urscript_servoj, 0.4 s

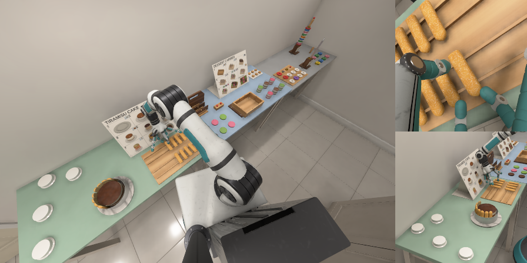R joints -26 62 75 3 75 3, 505 236 66, -50 -19 -85, 79 31 -53, 56, tips 0 -36 146, 113 -36 129, 21 29 146, -21 29 146, -112 -37 129. Torso joints 756. Base. Camera 10 167 888, 51 -17 -84, -31 -95 0
servoj([-0.4599, 1.0907, 1.3043, 0.0562, 1.3036, 0.0608])
rq_move(165)
set_thumb([0.000, -0.036, 0.146])
set_index([0.113, -0.036, 0.129])
set_middle([0.021, 0.029, 0.146])
set_ring([-0.021, 0.029, 0.146])
set_little([-0.112, -0.037, 0.129])
set_torso([0.756])
set_base([0.000, 0.000, 0.0000])

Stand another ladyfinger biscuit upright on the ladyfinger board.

servoj([-0.4658, 1.0969, 1.3156, 0.0545, 1.2844, 0.0701])
rq_move(166)
set_index([0.113, -0.037, 0.130])
set_middle([0.021, 0.028, 0.146])
set_ring([-0.021, 0.028, 0.146])
set_little([-0.112, -0.037, 0.130])
set_base([0.000, 0.000, -0.0001])
